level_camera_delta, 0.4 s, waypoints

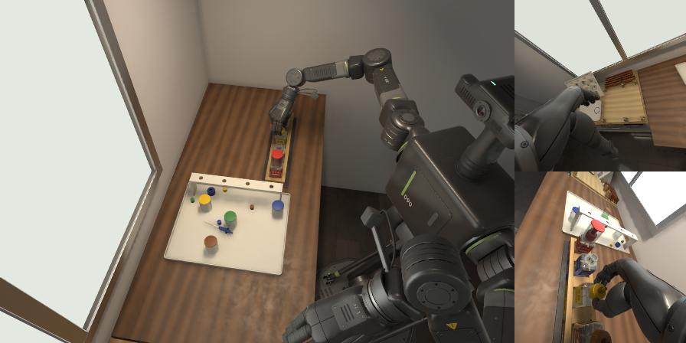R 101 1034 1025, 0 100 0, -62 0 -79, 24, tips 11 27 124, 24 65 125, 7 67 125, -10 43 56, -22 42 51. L 105 593 140, 0 100 0, 96 0 28, 96, tips 15 12 123, 21 -106 124, 4 -106 125, -13 -107 122, -28 -104 102. Base. Camera 1154, 0 79 61, 100 0 0

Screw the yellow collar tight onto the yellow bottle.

R500500501500501500511t501493500i499507500m500506500r500499501l500500500 L500500500500500500500 B500500500
